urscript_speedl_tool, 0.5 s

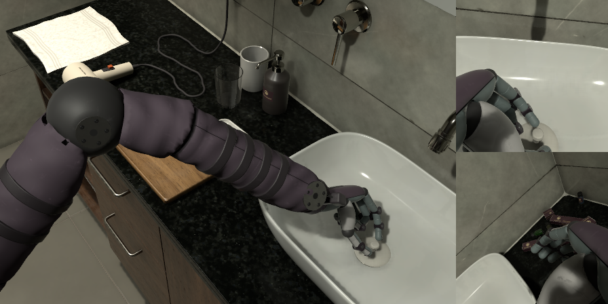R 318 635 296, 7 53 84, 93 27 -24, 114, tips 15 -24 137, 21 109 141, 4 109 141, -13 110 136, -28 111 118. L 276 832 572, 52 75 -41, -62 0 -78, 14, tips 15 -20 140, 15 -63 141, 7 -35 80, -9 -32 70, -22 -32 62. Camera 894, 0 72 70, 100 0 0

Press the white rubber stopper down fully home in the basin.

speedl(in_tool([0.000, 0.000, 0.000, 0.00, 0.00, 0.00]), a=5) # right
rq_move(0) # right
set_thumb([0.000, 0.000, 0.000]) # right
set_index([0.000, 0.000, 0.000]) # right
set_middle([0.000, 0.000, 0.000]) # right
set_ring([0.000, 0.000, 0.000]) # right
set_little([0.000, 0.000, 0.000]) # right
speedl(in_tool([-0.011, 0.013, 0.012, 0.00, 0.00, 0.00]), a=5) # left
rq_move(225) # left
set_thumb([0.000, 0.000, 0.000]) # left
set_index([0.000, 0.000, 0.000]) # left
set_middle([0.000, 0.000, 0.000]) # left
set_ring([0.000, 0.000, 0.000]) # left
set_little([0.000, 0.000, 0.000]) # left
